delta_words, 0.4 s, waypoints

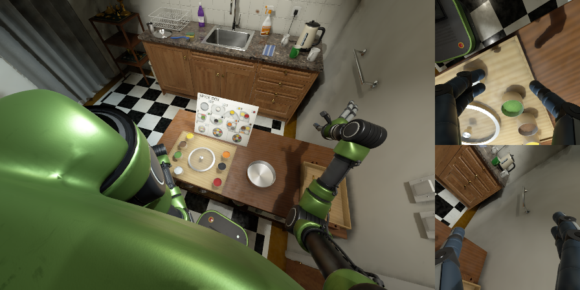R 505 478 435, 49 29 82, 51 -86 -1, 126, tips 0 -75 146, 12 74 147, -12 74 147. L -331 838 384, 0 100 0, -63 0 77, 65, tips 0 42 146, 12 -41 147, -12 -41 147. Base. Camera 1729, 0 86 52, 100 0 0

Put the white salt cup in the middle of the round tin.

R right 0t500500500i500500500m500500500 L right 24 down 1 near 11 cw 3 close 4t500499500i500501500m500501500 B500500500
